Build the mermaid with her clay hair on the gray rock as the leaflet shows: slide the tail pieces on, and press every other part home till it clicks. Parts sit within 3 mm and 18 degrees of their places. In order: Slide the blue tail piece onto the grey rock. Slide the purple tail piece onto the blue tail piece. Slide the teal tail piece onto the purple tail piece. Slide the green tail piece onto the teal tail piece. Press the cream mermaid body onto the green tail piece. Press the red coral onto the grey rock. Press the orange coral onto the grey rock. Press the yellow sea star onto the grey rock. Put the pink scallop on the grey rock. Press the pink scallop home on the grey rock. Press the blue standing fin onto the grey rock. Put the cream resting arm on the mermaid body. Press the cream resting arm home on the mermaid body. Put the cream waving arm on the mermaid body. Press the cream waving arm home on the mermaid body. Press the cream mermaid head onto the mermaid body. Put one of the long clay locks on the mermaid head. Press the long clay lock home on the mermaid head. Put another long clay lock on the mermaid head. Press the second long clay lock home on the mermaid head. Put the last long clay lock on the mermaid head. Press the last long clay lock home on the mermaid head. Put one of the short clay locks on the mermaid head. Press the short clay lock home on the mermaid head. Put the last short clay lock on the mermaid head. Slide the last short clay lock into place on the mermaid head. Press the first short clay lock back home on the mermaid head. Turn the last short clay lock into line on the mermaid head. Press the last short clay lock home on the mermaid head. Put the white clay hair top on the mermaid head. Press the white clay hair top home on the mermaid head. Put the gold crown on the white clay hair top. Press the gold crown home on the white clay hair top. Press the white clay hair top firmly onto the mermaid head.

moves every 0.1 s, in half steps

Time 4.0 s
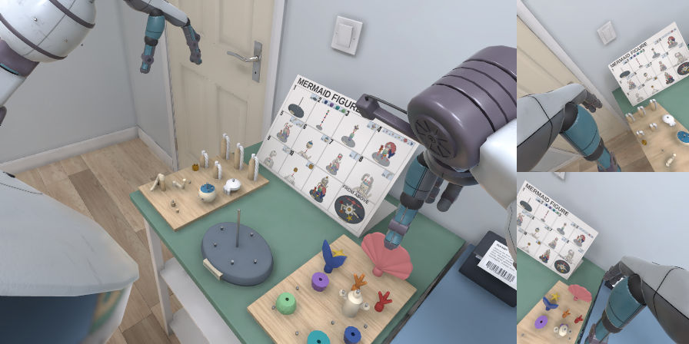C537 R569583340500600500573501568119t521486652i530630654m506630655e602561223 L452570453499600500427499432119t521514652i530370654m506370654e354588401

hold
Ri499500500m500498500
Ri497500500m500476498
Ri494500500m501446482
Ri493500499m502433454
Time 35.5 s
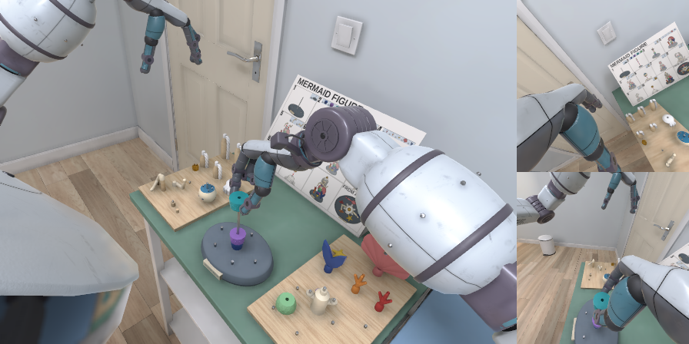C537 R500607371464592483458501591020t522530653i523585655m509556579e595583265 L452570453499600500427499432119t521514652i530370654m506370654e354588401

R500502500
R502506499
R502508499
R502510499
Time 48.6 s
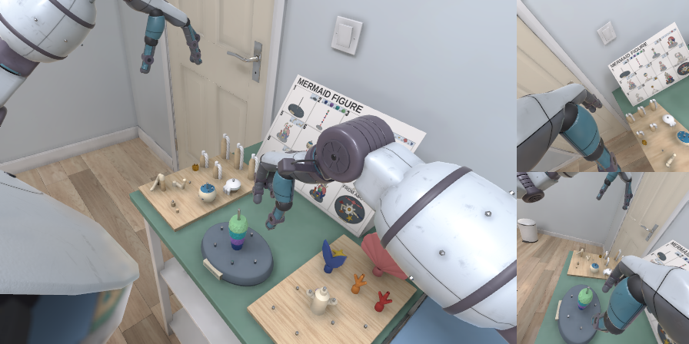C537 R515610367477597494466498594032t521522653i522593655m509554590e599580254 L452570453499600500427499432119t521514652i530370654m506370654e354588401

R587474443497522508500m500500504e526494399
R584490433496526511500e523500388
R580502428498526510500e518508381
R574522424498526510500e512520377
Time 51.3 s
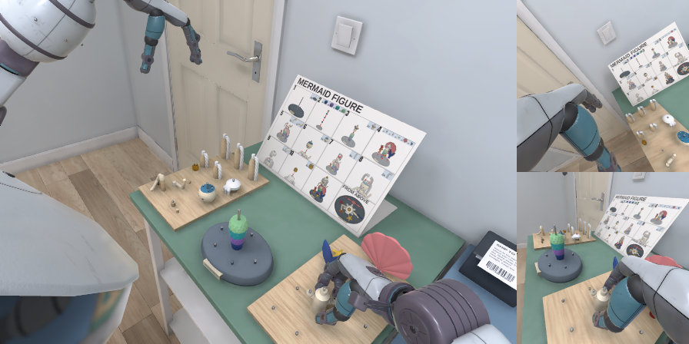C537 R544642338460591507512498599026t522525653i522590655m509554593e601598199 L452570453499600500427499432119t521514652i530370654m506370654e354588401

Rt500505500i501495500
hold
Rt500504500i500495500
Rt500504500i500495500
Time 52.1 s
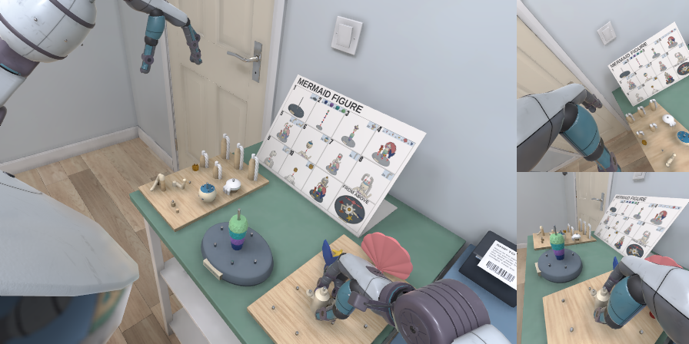C537 R544642338460591507512498599014t522533653i523580655m509554593e601598199 L452570453499600500427499432119t521514652i530370654m506370654e354588401

Rt501511497i502488496m500500498
Rt502524492i504476491m500499496
Rt504535487i506468486
R500498500t504534488i505469487m500500496
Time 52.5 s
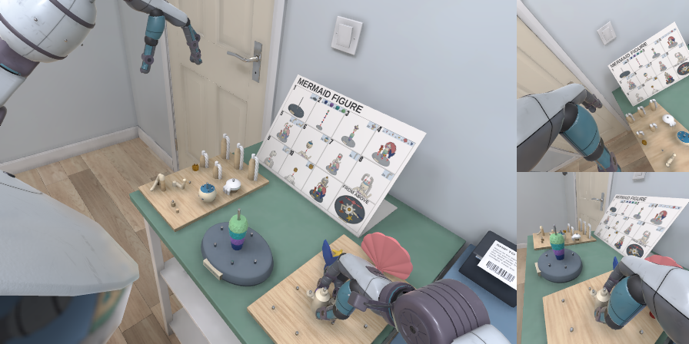C537 R544642338460591507512498599010t521535653i523577654m509553590e601598199 L452570453499600500427499432119t521514652i530370654m506370654e354588401

R500486500m500500496
R497472503500496500500m500500496
R487462510500480500500t507532489i498468486m500500496
R475456517500464500500t511530490m500500496
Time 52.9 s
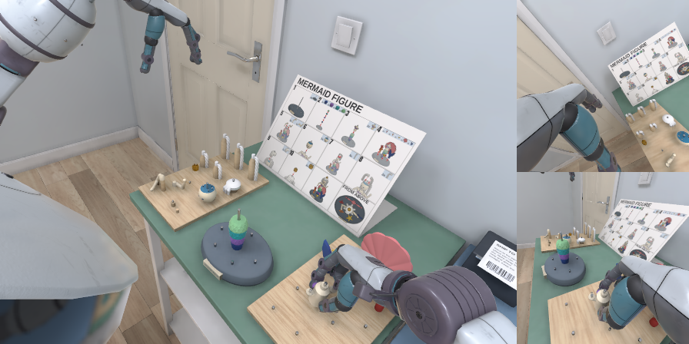C537 R542636339459591504503497600008t515537652i529577655m509554584e601596201 L452570452499600500427499432119t521514652i530370654m506370654e354588401

R468452522500450500500e509486570
R465450526500440500500t513532489m500500496e508492584
R463452525500436500500i506469487m500501497e503498599
R465454524498434501500e498504607
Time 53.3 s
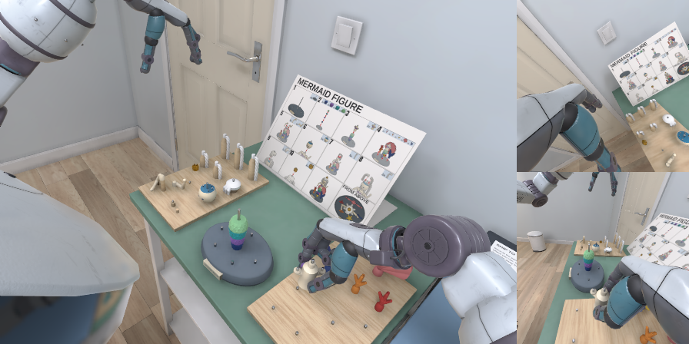C537 R535626343462592488462497592011t525535653i523577654m509554580e603595218 L452570453499600500427499432119t521514652i530370654m506370654e354588401

R466458523498432501500t504533487m500502498e493502616
R467460525498430501500e487498621
R466464523498432501500e480492626
R466464523498432501500e474488627
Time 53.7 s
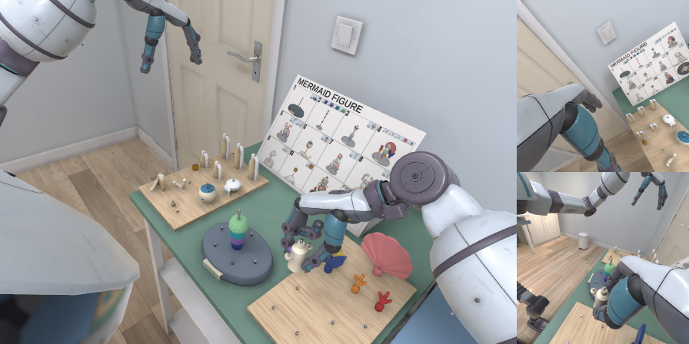C537 R528618347472592471423497564012t525535653i523578654m509556579e601594241 L452570453499600500427499432119t521514652i530370654m506370654e354588401

R466466523498432501500
R467466525498432501500
R465470524497432499500t502533488
R463472525497432499500e446474621
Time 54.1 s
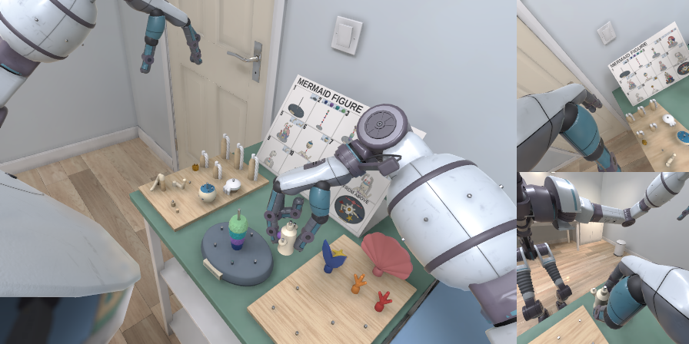C537 R522611352488591461402496521012t525535653i523578654m509556579e593592267 L452570453499600500427499432119t521514652i530370654m506370654e354589401

R462472527499432498500e440470618
R462474527499432498500e438450609
R460478528498432496500e437420601
R459478531498432496500e430392595
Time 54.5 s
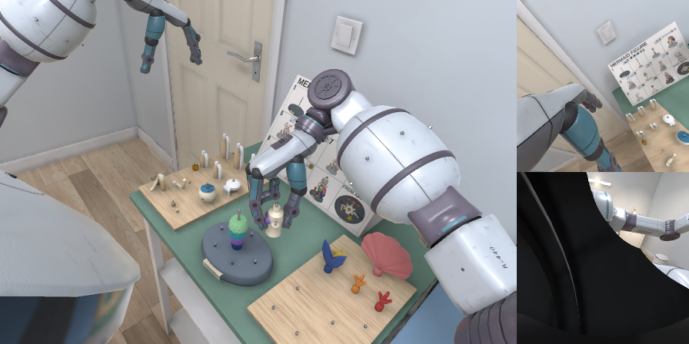C537 R515606357508592461404496473011t524535653i523578654m509556579e581582289 L452570453499600500427499432119t521514652i530370654m506370654e354589401

R453482533499432498500e423388585
R451486534499432498500e415398580
R450494535499436498500e405388573
R450498537501440497500e396374562
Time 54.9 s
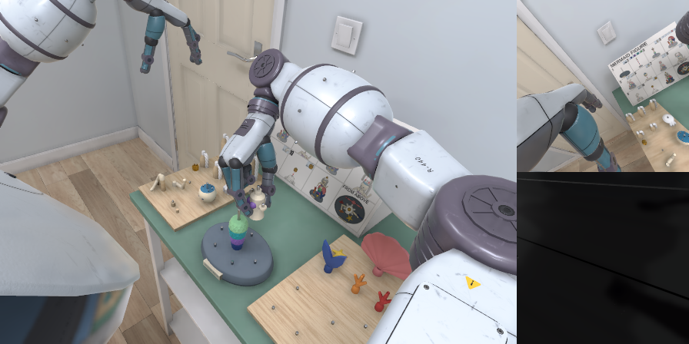C537 R506604365524591468427495432011t524535653i524578654m509556579e564560306 L452570453499600500427499432119t521514652i530370654m506370654e354589401

R455502532501450497500e401388547
R461504526501460497500t502533488e414420537
R473506518502474499500e442454523
R484502513502484499500e464474513
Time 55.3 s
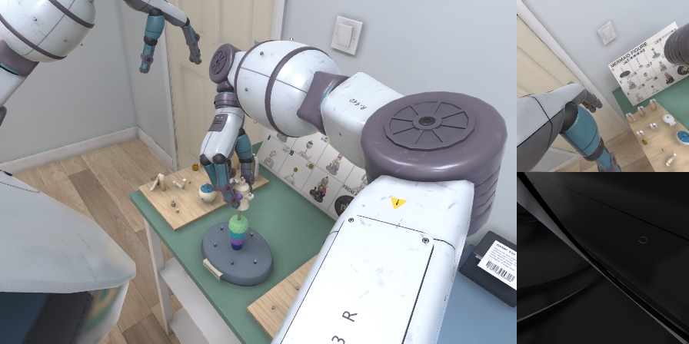C537 R499605370532591475446496416011t523535653i524578654m509556579e547542314 L452570453499600500427499432119t521514652i530370654m506370654e354588401

R492504506e483492507
Re493494503
hold
hold
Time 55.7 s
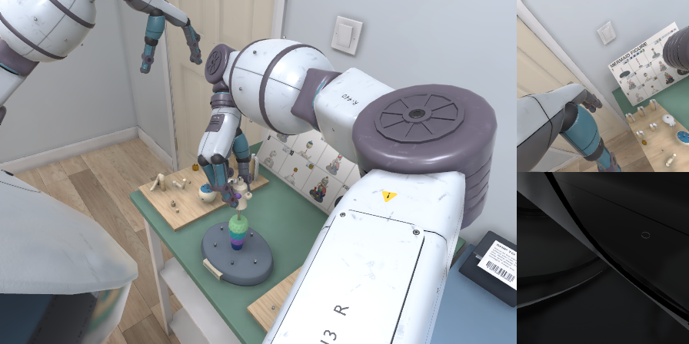C537 R499605371533591476448497415011t523535653i524578654m509556579e545541315 L452570453499600500427499432119t521514652i530370654m506370654e353588401

hold
R501500502500498500500
hold
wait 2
R499506498503502503500
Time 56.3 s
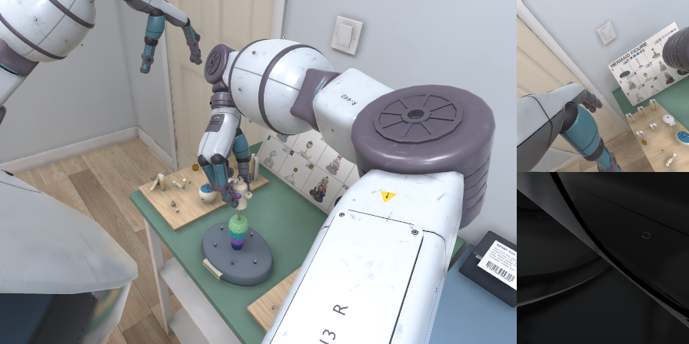C537 R499605371533591476449497414011t523535653i524578654m509556579e545541315 L452570453499600500427499432119t521514652i530370654m506370654e353588401

R502510499504504505500e517514495
R504512498504504505500e522524495
R502510499e517528499
R500510500e512526502
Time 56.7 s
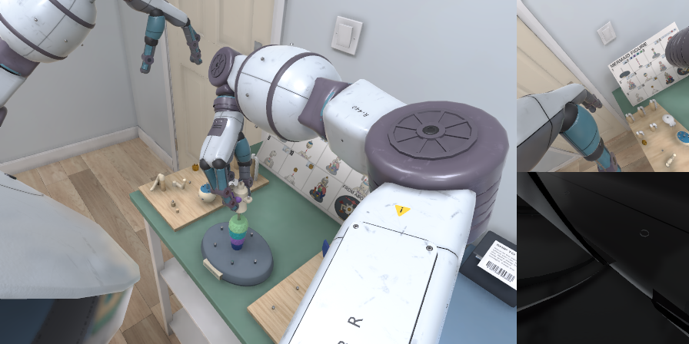C537 R499608371530593478447498415011t523535653i524578654m509556579e548545314 L452570453499600500427499432119t521514652i530370654m506370654e354589401

R498510501e507528506
R500512500e508526503
R500512500e507522501
R500512500
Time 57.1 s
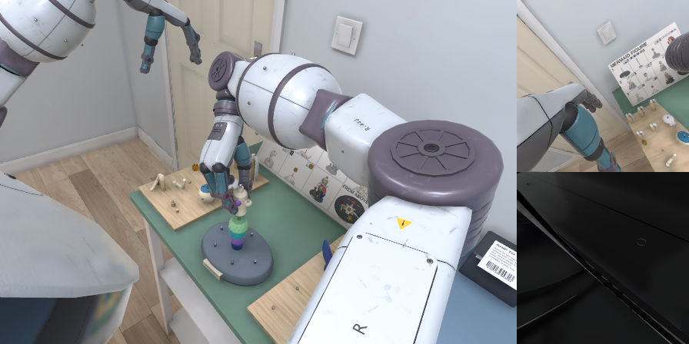C537 R499610371530593478447498415011t523535653i524578654m509556579e550551315 L452570453499600500427499432119t521514652i530370654m506370654e354589401

R500510500
R500510500
R500512500
R500512500
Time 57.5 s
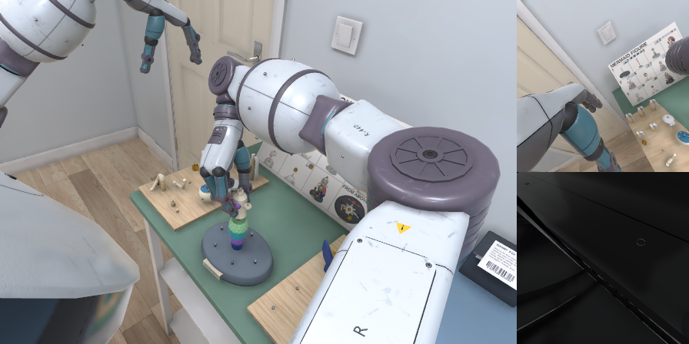C537 R499612371530593478447497415011t523535653i524578654m509556579e550552315 L452570453499600500427499432119t521514652i530370654m506370654e354589401

R500512500
R500510500
R500510500e506516499
R500510500e505522502
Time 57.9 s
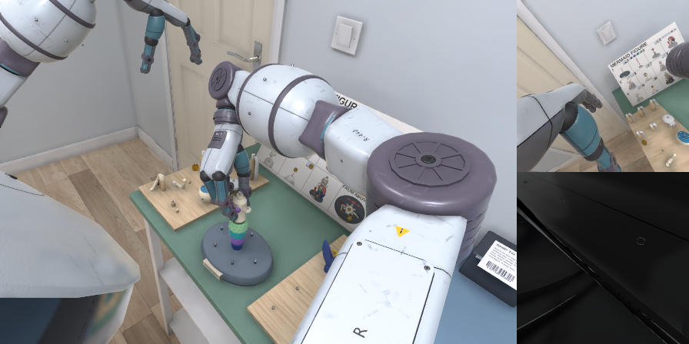C537 R499615371530593478447498415011t523535653i524578654m509556579e551555315 L452570453499600500427499432119t521514652i530370654m506370654e354589401

R500512500e503520503
R500512500e504518500
R500514500e503512501
R500518500e502506499
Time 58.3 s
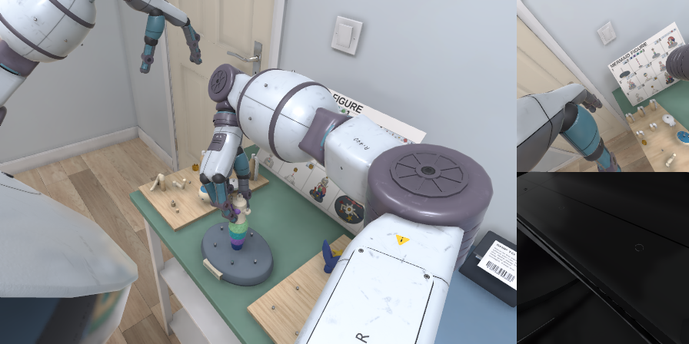C537 R499616371530593478447498415011t523535653i524578654m509556579e551558316 L452570452499600500427499432119t521514652i530370654m506370654e354588401

R500522500
R503526501
R501502502
hold
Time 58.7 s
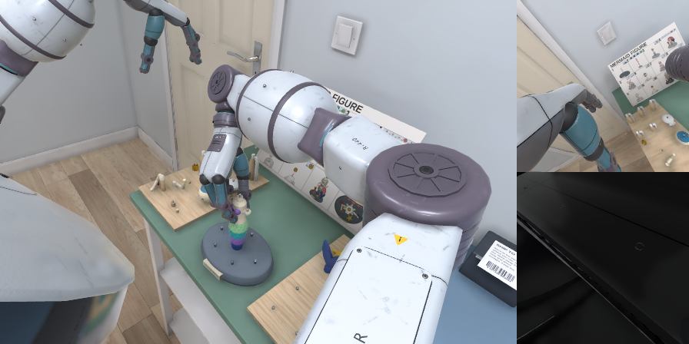C537 R499616371531593478447498415011t523535653i524578654m509556579e551558316 L452570452499600500427499432119t521514652i530370654m506370654e353588401

hold
hold
hold
hold
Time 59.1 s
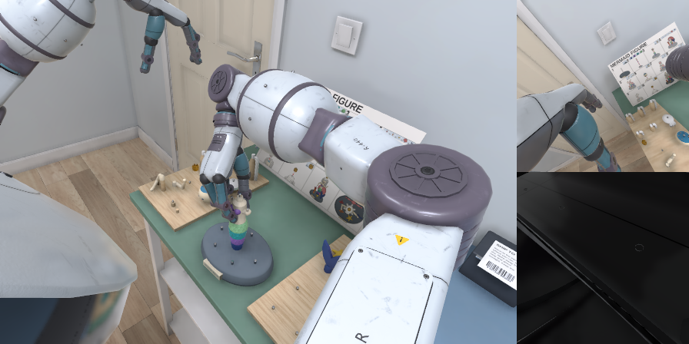C537 R499616371530593478447498415011t523535653i524578654m509556579e551558316 L452570452499600500427499432119t521514652i530370654m506370654e354588401

R500502500t502529490i505471488
Rt501514497i502486496
R500500500t499500500i499500500
R502496499t499500500i498501500
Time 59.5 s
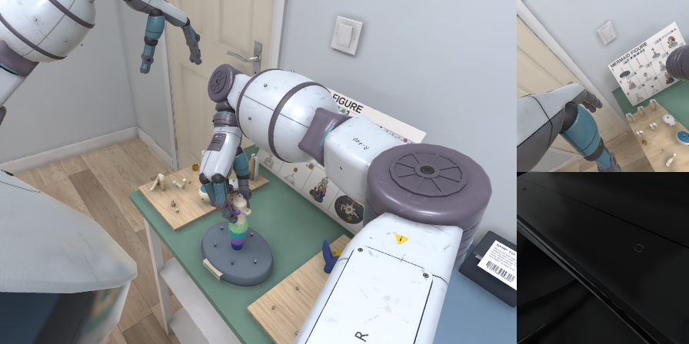C537 R499616371530593478447498415014t523533653i525579655m509556579e551558316 L452570453499600500427499432119t521514652i530370654m506370654e353588401

R501490502t499500500i499501500e497484499
R495478504501502502500t500500499e493474499
R485458511501504502500t500499499i499501499e482464503
R477442517501508502500t500494500i499504499m500499502e473458507
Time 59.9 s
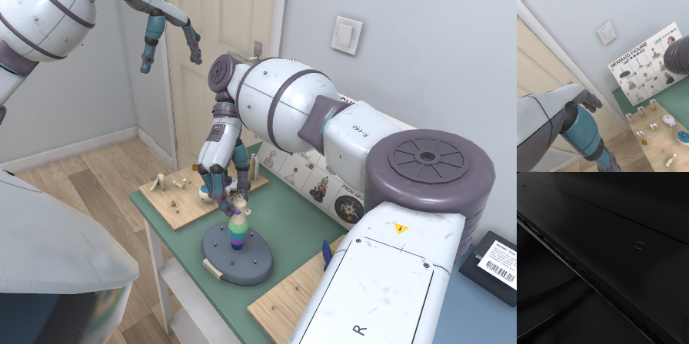C537 R497610372529593478445497416016t523533652i524582655m509556579e550553316 L452570453499600500427499432119t521514652i530370654m506370654e353588401

R471424523502510504500i498506499m500499507e464444507
R468412527502514506500t499496501m500498509e462438503
R474402526504516505500i499503500m500499509e462432499
R480396524504518505500m500500507e464428492
